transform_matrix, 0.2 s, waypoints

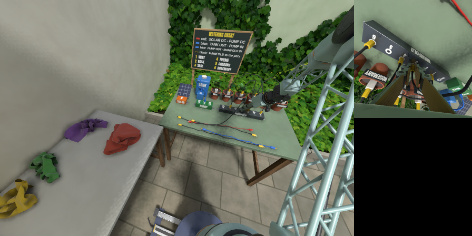R 992 -90 77, 47 27 -84, -51 86 0, 14. Base. Camera 55 235 782, 65 22 -73, 31 -95 0
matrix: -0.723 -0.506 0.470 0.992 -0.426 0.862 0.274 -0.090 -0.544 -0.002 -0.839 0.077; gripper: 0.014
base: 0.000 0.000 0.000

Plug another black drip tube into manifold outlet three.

matrix: -0.726 -0.506 0.466 0.992 -0.427 0.863 0.271 -0.090 -0.539 -0.002 -0.842 0.068; gripper: 0.000
